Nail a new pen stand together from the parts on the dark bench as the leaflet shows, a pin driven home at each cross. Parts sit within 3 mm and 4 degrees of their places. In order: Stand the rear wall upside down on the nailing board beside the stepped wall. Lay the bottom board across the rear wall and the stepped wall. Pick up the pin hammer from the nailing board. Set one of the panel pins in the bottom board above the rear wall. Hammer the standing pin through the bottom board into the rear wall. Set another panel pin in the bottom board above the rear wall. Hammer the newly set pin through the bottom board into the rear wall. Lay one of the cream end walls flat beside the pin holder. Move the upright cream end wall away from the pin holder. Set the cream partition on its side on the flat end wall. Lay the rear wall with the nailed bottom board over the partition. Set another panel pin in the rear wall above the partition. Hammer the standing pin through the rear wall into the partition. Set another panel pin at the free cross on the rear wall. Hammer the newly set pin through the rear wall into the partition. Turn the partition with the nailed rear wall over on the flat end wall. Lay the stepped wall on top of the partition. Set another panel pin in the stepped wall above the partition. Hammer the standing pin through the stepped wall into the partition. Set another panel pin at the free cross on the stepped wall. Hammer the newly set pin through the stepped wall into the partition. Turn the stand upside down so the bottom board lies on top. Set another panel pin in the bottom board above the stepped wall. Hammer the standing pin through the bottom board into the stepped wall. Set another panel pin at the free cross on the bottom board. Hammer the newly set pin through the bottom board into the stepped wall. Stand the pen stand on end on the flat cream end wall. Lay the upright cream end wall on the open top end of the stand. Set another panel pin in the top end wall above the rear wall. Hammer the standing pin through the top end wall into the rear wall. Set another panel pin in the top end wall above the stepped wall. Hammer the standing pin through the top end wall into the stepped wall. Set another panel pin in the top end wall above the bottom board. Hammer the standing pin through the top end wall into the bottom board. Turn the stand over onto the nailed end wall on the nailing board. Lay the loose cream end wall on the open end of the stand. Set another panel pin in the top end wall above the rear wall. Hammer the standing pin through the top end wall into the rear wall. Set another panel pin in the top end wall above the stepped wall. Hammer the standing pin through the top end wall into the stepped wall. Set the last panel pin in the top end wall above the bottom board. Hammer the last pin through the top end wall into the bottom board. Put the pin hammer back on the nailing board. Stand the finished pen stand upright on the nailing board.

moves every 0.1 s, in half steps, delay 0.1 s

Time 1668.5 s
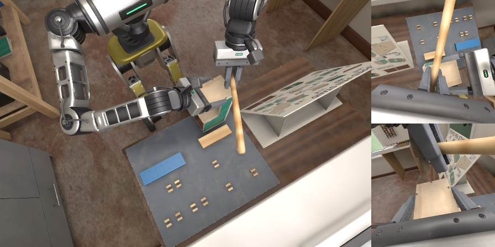C570 R517641329577547543549500413086e407638302 L525623324498593464400496496012e557596406

L500492502
hold
hold
L510596498498500498500
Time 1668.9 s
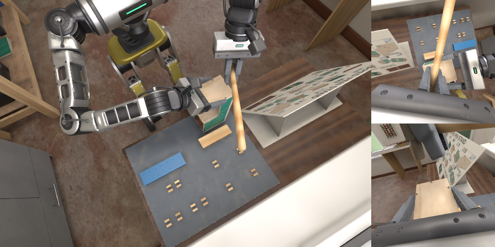C570 R517641329577547543549500413086e407638302 L524620325498594465400496497012e555593405

L516662497
L507546503
L493418506
L499488494e502492508
